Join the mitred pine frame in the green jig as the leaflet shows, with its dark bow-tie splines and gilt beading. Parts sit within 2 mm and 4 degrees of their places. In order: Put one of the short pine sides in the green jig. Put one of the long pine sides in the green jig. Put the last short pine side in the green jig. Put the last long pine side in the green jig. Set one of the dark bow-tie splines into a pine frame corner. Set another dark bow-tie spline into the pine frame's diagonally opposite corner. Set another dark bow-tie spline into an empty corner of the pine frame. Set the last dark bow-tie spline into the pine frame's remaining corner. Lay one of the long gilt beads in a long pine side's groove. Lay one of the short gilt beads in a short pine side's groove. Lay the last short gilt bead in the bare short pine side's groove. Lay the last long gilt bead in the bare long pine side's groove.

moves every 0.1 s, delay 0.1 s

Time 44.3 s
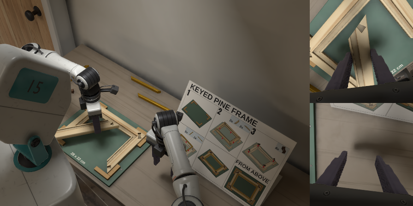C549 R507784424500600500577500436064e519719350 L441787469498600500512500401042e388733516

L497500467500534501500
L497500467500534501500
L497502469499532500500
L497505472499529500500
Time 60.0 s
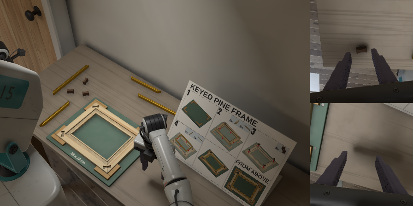C549 R498784420500600500587500451064e515720347 L355792515500600500588500452046e296742472

L500510500
L500518499
L500520499
L500517500
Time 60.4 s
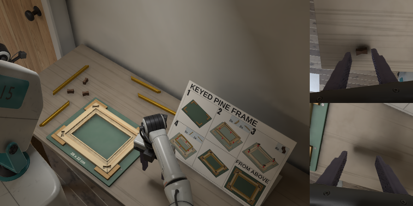C549 R498784420500600500587500451064e515720347 L355796515500600500588500452046e296742471

L500510500
hold
hold
L500500500500500500460
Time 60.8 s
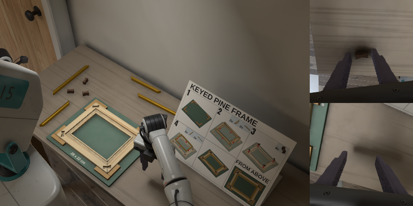C549 R498784420500600500587500451064e515720347 L355801515500600500588500452046e295742470

L500500500500500500460
L500500500500500500460
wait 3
L500500500500500500460
L500500500500500500473
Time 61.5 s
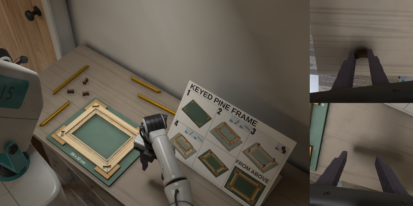C549 R498784420500600500587500451064e515720347 L355801515500600500588500452027e295742470

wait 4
L501488500e501504501
L503476498500501500500
L514469489500508500500
L527468478500515500500
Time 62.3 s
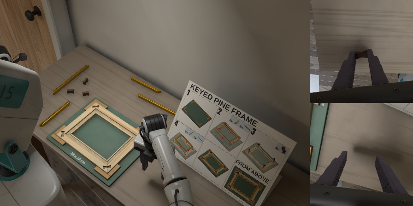C549 R498784420500600500587500451064e515720347 L356794514500600500587500450027e297741472

L539476469500521500500
L546487464499524500500
L548495462499526500500
L549499461499527500500
